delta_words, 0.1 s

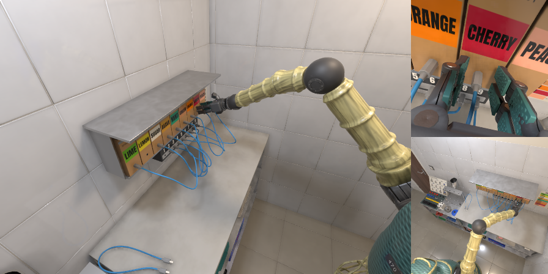R -36 537 1081, -83 36 42, 45 1 89, 42. Base. Camera 919, -1 57 82, 100 2 0

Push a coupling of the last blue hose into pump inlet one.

R right 20 up 9 near 10 B500500500
